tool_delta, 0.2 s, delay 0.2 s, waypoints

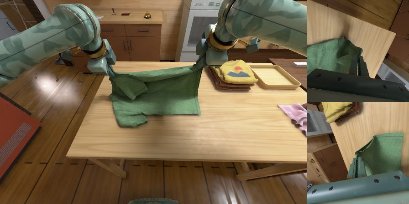R 175 230 385, -1 85 53, -1 53 -85, 3. L -174 278 390, 1 92 39, 1 -39 92, 5. Base. Head 0 50. Camera 417, 0 77 64, 100 0 0

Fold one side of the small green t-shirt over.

R501487555500501500497 L501521552502500500502 B500500500 E500495
